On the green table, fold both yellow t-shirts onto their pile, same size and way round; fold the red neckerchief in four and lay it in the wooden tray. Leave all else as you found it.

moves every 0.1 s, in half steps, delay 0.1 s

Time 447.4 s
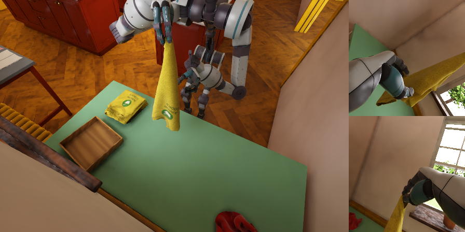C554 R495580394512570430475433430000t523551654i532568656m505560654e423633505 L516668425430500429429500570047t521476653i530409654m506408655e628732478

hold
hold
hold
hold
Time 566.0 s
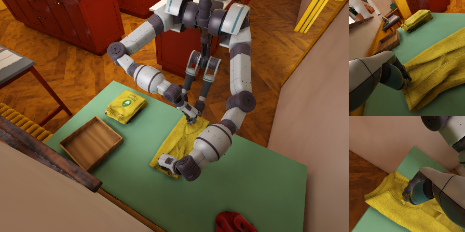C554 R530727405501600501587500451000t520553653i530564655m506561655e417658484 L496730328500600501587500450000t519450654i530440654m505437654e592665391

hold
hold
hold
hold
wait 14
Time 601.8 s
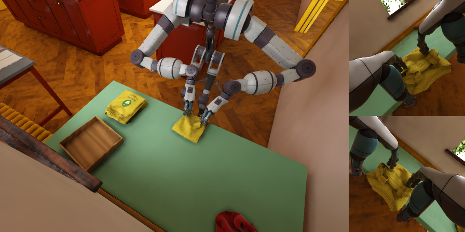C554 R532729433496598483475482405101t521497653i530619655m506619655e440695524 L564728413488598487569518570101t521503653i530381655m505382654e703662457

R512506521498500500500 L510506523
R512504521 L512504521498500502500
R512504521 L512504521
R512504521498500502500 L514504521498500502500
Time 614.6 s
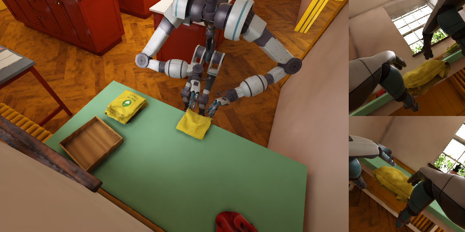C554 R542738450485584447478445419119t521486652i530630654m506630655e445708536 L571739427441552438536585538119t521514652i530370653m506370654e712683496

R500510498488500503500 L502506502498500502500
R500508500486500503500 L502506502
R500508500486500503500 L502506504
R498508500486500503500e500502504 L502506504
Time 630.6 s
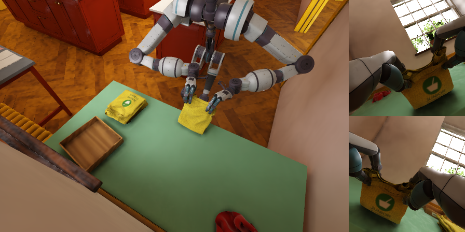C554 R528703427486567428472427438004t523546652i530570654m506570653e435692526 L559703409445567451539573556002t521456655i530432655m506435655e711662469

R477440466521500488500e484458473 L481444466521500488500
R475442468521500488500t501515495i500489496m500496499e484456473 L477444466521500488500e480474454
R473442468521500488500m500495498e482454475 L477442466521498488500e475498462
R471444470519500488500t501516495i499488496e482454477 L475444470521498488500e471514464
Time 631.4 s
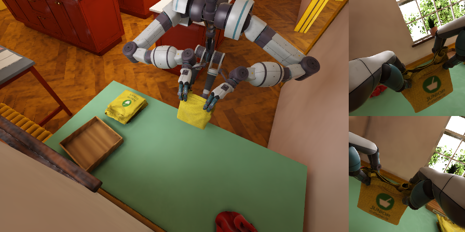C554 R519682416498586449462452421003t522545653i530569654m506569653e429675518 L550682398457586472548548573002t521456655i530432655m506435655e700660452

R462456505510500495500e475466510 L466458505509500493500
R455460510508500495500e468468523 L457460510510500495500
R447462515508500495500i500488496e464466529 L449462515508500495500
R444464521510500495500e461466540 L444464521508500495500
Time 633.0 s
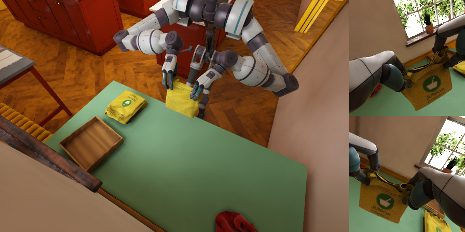C554 R499667423504592460459465416003t522545653i530569655m505568653e417662530 L531667405463592483551535578002t521456655i530432655m506435655e672672434

hold
R491500507 L490500505502500500500
R479500514502500498500 L479498512
R464500523504502498500 L464498521504502498500
R454500528504502498500 L454498528
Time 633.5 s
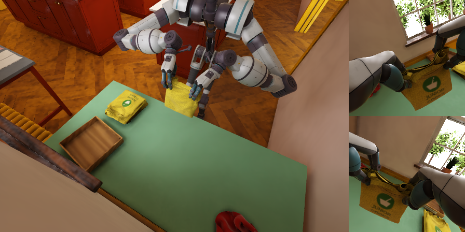C554 R496667425505592461459467415003t522545653i530569654m505568653e415662534 L528667407464592485552534579002t521456655i530432655m506435655e667675432

R451498532504502498500 L448496531504502498500
R449498535504502498500e471480563 L448498531504502498500
R449498535504502498500e474476565 L450498530504502498500
R451498532504502498500 L450500530504502496500
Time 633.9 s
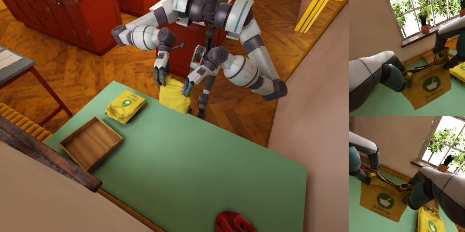C554 R486667432506593463457469415003t522545653i530569654m505568653e409659546 L517667413465593487554531579002t521456655i530432655m506435655e653679427

R451498532506502497500 L450498530504502498500
R451500532506502497500 L450500530506502497500
R451500532504502498500t501518494 L450500528e432506484
R453500532504502498500 L450498530504502496500
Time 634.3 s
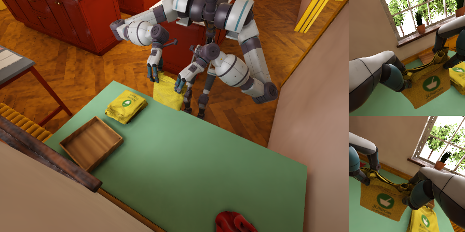C554 R476667438507594466455472415003t522545653i530569654m505568653e406656559 L507667419466594491555528579002t521456655i530432655m506435655e639682424

R451498532504502498500e486474566 L450498530504502496500
R451498532504502498500e488470567 L450498530504502498500
R451500532504502498500 L448500531504502498500
R451500532506502497500 L450500530504502498500
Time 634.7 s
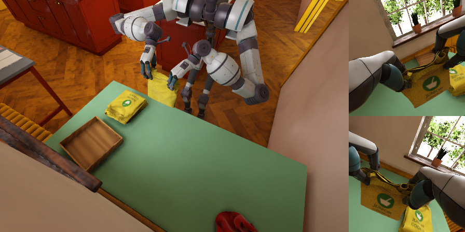C554 R467667445508594468454475415003t522545653i530569654m505568653e403651572 L497667426468595493557525579002t521456655i530432655m506435655e625682422

R449500535506502497500 L450500530506502497500
R449500535506502497500 L448500531506502497500
R449502535506502495500 L449500533506502495500
R449500533 L449500533
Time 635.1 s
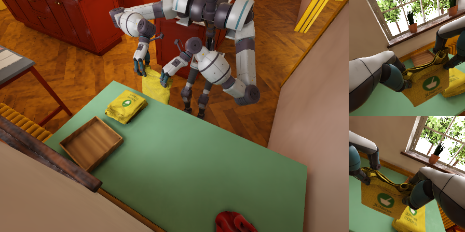C554 R457667452509595472452479415003t522545653i530569654m505568653e402646585 L487667432470595497558520579002t521456655i530432655m506435655e611683422

R449500535504502498500i499488496 L447500533504500498500e434494500
R449502537506502497500 L447500533506500497500e434494502
R447500537506502495500m501495499 L447500533506502495500e432494504
R447502535506500495500i499488495 L449502533506502495500e434498508
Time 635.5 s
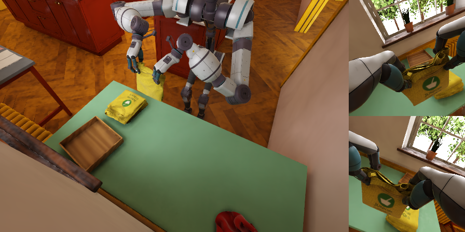C554 R446667459511596474451483415003t522545653i530568655m506568653e403640598 L477667439472596501559516579002t521456655i530432655m506435655e598682422

R447502535506500495500 L449504533e439498509
R449504535506500497500t501519494m500495498 L449504533504500498500e441498511
R451504532506502497500 L448504531506502497500e443498511
R452506530506502495500 L450504530506502497500
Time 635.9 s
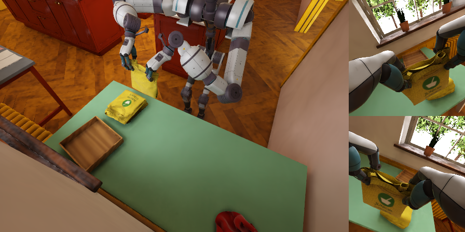C554 R436668466513597478450487414003t522544653i529568654m506567654e405634610 L466668446475597504560512579002t521456655i530432655m506435655e585682424

R454508530506502495500i500487495 L454506528506502497500
R454508530506502497500t502520493 L456506528506502497500e458480502
R456510528506502495500 L458510526508502495500e469462489
R462512523507500493500 L462514523507500493500e474452482
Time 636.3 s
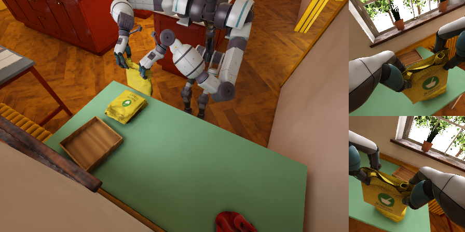C554 R427670472516597482448492415003t522544653i530568654m506567654e407629617 L457669451477597508561507579002t521456655i530432655m506435655e576678425

R469518517509500493500 L469520517509500493500e484456483
R479522512510500495500 L479522512510500495500e494462482
R488518505508500497500 L490516503508500497500e503476488
L498506500
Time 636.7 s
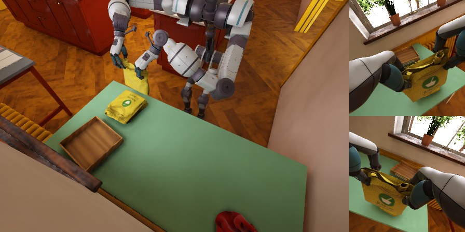C554 R423674475520597487448499414003t522544653i530568654m506567654e407629619 L453674454481597514561501579002t521456655i530432655m506435655e574671422

hold
hold
hold
hold
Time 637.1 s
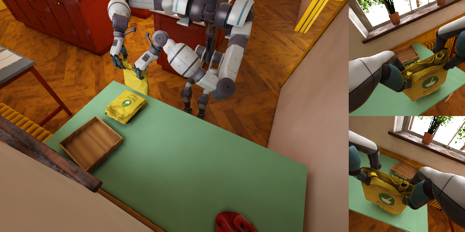C554 R423674475520597488448500414003t522544653i530568654m506567654e407629619 L453673454481597514561500579002t521456655i530432655m506435655e574671422

hold
hold
hold
hold
hold
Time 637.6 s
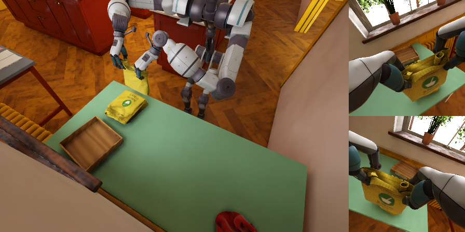C554 R423674475520597488448500414003t522544653i530568654m506567654e407629619 L453673454481597514561500579002t521456655i530432655m506435655e574671422

hold
hold
hold
hold
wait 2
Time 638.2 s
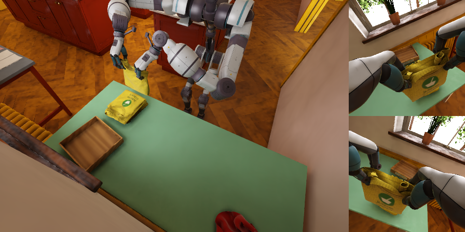C554 R423674475520597488448500414003t522544653i530568654m506567654e407629619 L453673454481597514561500579002t521456655i530432655m506435655e574671422

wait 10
R498508500500500498500 L498508498
R496516498 L496516498
R492526497502500498500 L493528495502500498500
R489530493504500498500 L491530493504500498500
R487530489504500498500 L489530489504502496500
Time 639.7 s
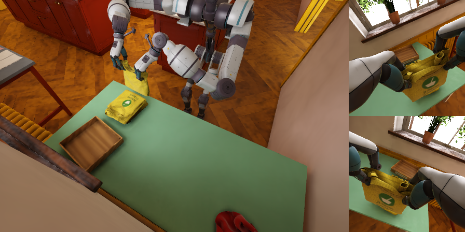C554 R422677475521597488448501414003t522544653i530568654m506567654e407630618 L452677454482597515561499579002t521456655i530432655m506435655e575673423

R487526487504500498500 L487526487504502496500
R484518483506502497500 L486520483506500495500
R484514479508500495500 L484516479508500497500
R482510474508500495500 L482510474508500495500
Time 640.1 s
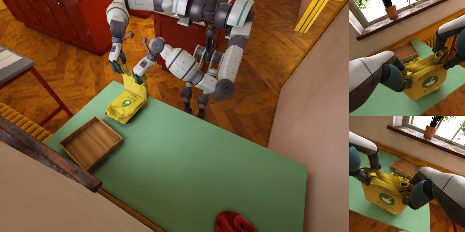C554 R419682472523597492448505415003t522544653i530568654m506567654e406634613 L449682451485597518561495579002t521456655i530432655m506435655e574674424

R479510470508500495500 L479510468508500495500
R477510468508500495500e490516455 L479508466508500495500e490488499
R477510466508500495500 L479510466508500495500e490488499
R477508468508500495500 L479508468508500495500e488488499
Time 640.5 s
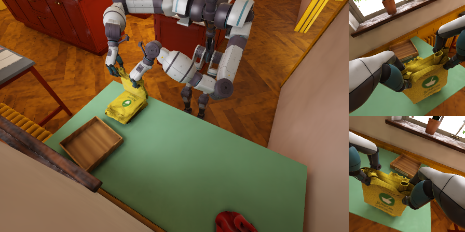C554 R415684466527596497449512415003t522544653i530568654m506567654e404637604 L445684445488596524561488578002t521456655i530432655m506435655e572672424

R479512470510500495500 L479512470510500495500
R479514470508500495500 L479512470508500495500
R479514472508500495500 L481514470508500495500
R480516474508500495500 L481516472508498495500
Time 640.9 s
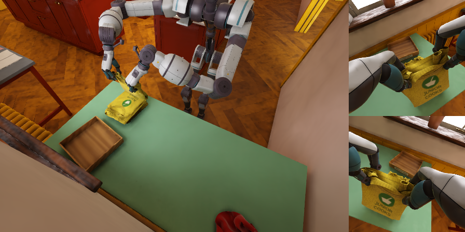C554 R411686460531595502449518416003t522544653i530568654m506567654e403642595 L441686439492595529561481577002t521456655i530432655m506435655e569671424

R482518474508500495500 L482518474508498495500
R481520472508500495500 L482518474508500495500
R482520474510500495500 L483520471508500495500
R482520474508500495500 L483520471508500495500
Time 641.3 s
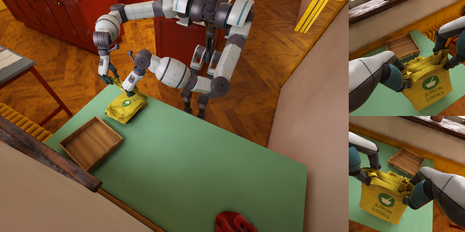C554 R408690455534594507450525417003t522544653i530568654m506567654e402645586 L438690434496594535560474576002t521456655i530432655m506435655e565671426

R482520474508500495500 L484520473508500495500
R482522475508500495500 L482522477508500495500
R484522477508500495500 L484522477508500495500
R484526479508500497500 L486524477508500495500
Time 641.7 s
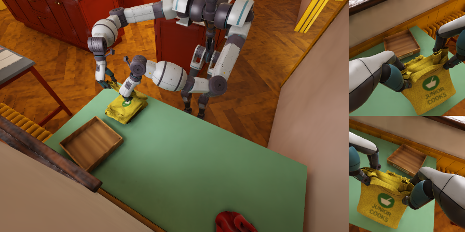C554 R404694450538592513451532419003t522544653i530568654m506567654e402648578 L434694429499592540559468574002t521456655i530432655m506435655e561670427

R486526477508500495500 L486524477508500495500
R486526479510500495500 L486528479508498495500
R486528479508500495500 L486530479507500493500
R486530481508500495500 L486530481505500493500
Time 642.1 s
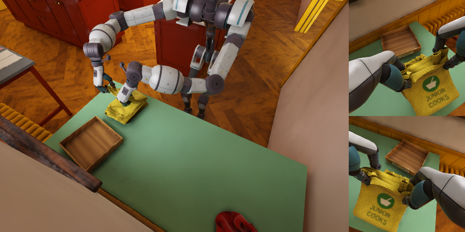C554 R402699446541589518453538421003t522544653i530568654m506567654e403651570 L432699425502589545557462572002t521456655i530432655m506435655e557670429

R486530481508500495500e505506463 L486528481506500495500
R486530483508500495500e505504463 L488530481508498495500
R488530483508500497500 L490532483508500495500
R491534485510500495500 L491532485508500495500
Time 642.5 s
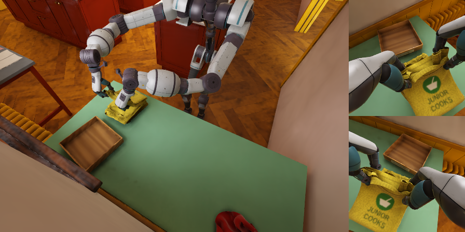C554 R399705443545587523454544423003t522544653i530568654m506567654e404652563 L429705422506586550556455570002t521456655i530432655m506435655e553668432

R491532485510500495500 L491532485508500495500
R489532487508500495500 L491532487508500495500
R491534489508500495500 L491534489508500495500e479492508
R493528493508500495500 L495528490506500495500e484488503
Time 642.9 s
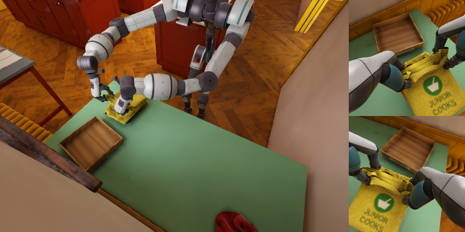C554 R397712440548583528456550426003t522544653i530568654m506567654e406655556 L428712419509583555554449567002t521456655i530432655m506435655e548668434

R495520492506500497500 L495518492504500496500e488484501
R498508496 L498508496e494490499
Le500498498
hold
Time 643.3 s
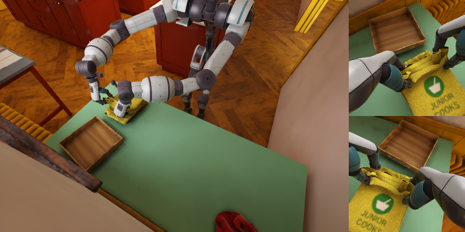C554 R397715439550581531457554427003t522544653i530568654m506567654e407656553 L427716418512581557553446566002t521456655i530432655m506435655e547666434

hold
hold
hold
hold
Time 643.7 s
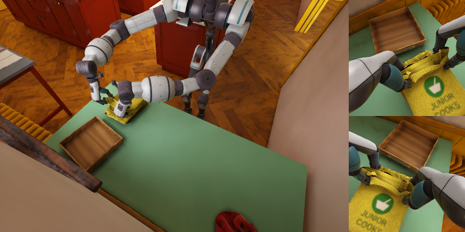C554 R397715439549581530457553427003t522544653i530568654m506567654e407656553 L427715418511581557553447566002t521456655i530432655m506435655e547666434

R498502498500500498500t501517494i499490496m500497498 Lt502478492i500512495m500505497
Rt500506497i500500499m500506500 L498500498502498500500t501492496i500501498m500495499e502488496
R496502496t500493499i500512500m500514501 Lt500506498i500488499m500484500e499482494
R496500496t500488500i500515500m500515501 L497500494t500512499i499486499m500483500
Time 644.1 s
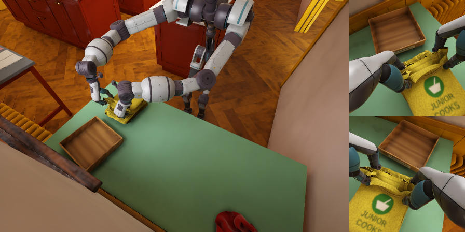C554 R397716439550581530457554427008t522544652i530572654m506573654e407656553 L427715418511581558552446566006t522456653i530429655m506429654e547664433

R496502496t499486501i500515500m500513501 L496500496t500514500i500484500m500484500e499484494
R498502496t499491501i500508501m500506501 L496502498i500491500m500493500e499484492
R498498496t500497500i500502500m500502500 L496498498t500503500i500497500m500498500e499482492
R498496496 L496496498i500501500e497482494
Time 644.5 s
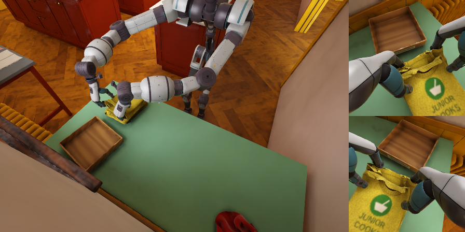C554 R396716438550581530457554427034t521531653i530586655m506584655e407656552 L426716417511581558552446566034t522469653i530415654m506415654e546661432

R498496498t500501500 L496494498e497482494
R498496498i500499500 L496494500e497484494
R500494498 L496496498e497484494
R500496498 L496496498e500484496
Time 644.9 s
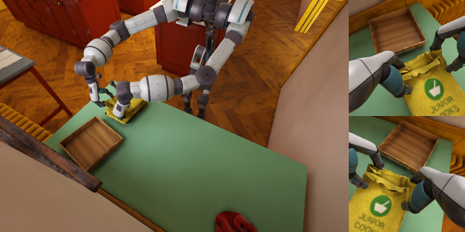C554 R396715437550581530457554427032t521532653i530584654m506584654e407656551 L425715417511581558552446566032t522469653i530416654m506416654e546657431

Le500490498
R500500500502500500500
R500500500
hold
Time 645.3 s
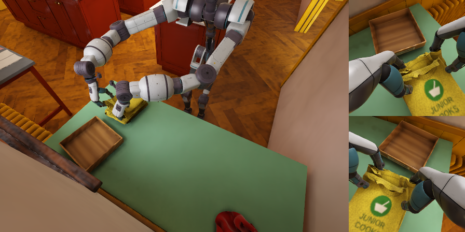C554 R396715437550581531457554428032t521532653i530584654m506584654e407656551 L425715417511581558552446566032t522469653i530416654m506416654e546656431

hold
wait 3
R498500496498500500500 L496498496
R493498491496500502500 L491498491498500502500e494484499
R488498483496498502500 L487496485496500502500e492476499
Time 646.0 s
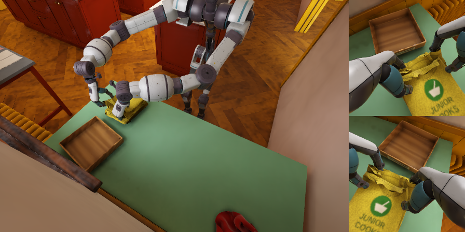C554 R395714437550581530457554427032t521532653i530584654m506584654e407656550 L424714417511581558552446566032t522469653i530416654m506416654e545655431

R486496477496498504500 L484496479494500503500e488474501
R486496473494500505500 L482498477494500505500e484478505
R484496475494500505500 L482496475494500505500e486478503
R482494475492500505500 L482494475494500505500e486474503
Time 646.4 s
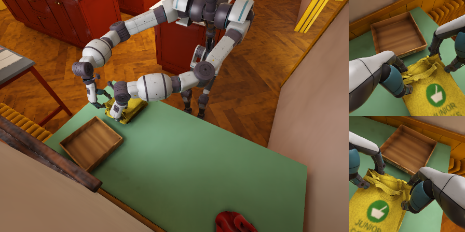C554 R392714432548583528456550425032t521532653i530584654m506584654e408655546 L421714412509583555554450568032t522469653i530416654m506416654e542650432

R484496475492500505500 L482496475492500505500e488472503
R481492472491500507500 L482494474491500507500e490470501
R481494470489500507500 L481494472489498507500e492476503
R483496471489500509500 L483498469489498509500
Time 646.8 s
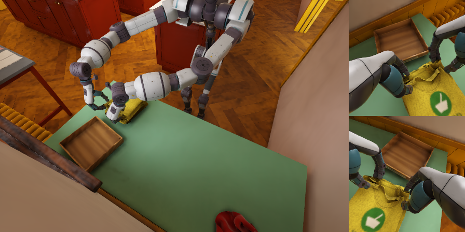C554 R388713427545586524455545423032t521532653i530584654m506584654e409655543 L417713407506586550556455570032t522469653i530416654m506416654e539645433

R484496473489500509500 L481494472489500509500
R488492481489500509500 L488492479489500507500
R493490489489500507500 L493490489489500507500
R498482496491500507500 L498484496491500507500
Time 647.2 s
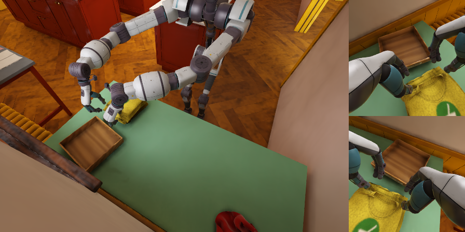C554 R386712422540590517453536420032t521532653i530584654m506584654e409655543 L414712402502590544557463573032t522469653i530416654m506416654e539644432

R500474500492502505500 L502476498493500507500
R500468502492502505500 L502466500493500507500
R500466502492500505500 L504464500493500507500
R500466502490500505500e490486523 L504464500492500505500
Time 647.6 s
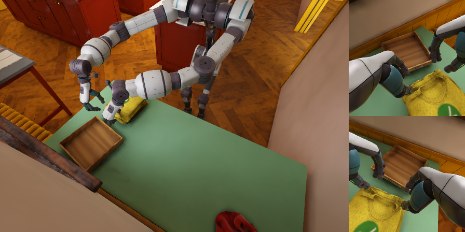C554 R385707421536592512451530418032t521532653i530584654m506584654e408654547 L414707401498592538559470575032t522469653i530416654m506416654e544642428

R502466502490500505500 L504466502492500505500
R503468506492500505500 L506468501492500505500
R507472507492500505500 L507472507493500507500
R505472510492500505500 L509472507493500507500
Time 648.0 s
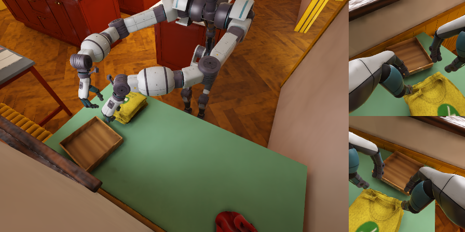C554 R386700422533594507450523416032t521532653i530584654m506584654e406652552 L415700402494594533560477577032t522469653i530416654m506416654e549639424

R507472511492500505500 L511472509492500505500
R511470513492500505500 L511470513492500505500
R512472517493500507500 L513472515492500505500
R514472517490500505500 L514474517493500507500
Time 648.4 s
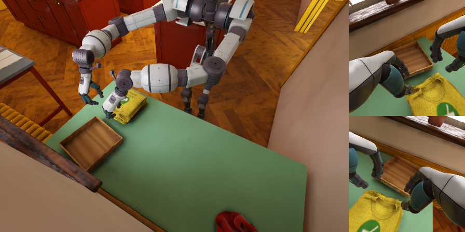C554 R387695424529596501449516416032t521532653i530584654m506584654e405651559 L417695403490596528561484578032t522469653i530416654m506416654e555637421

R514476519492500505500 L516476517492500505500
R513480515494500503500 L513480515494500505500
R509486511496500502500 L509484511
R505492506 L505492506
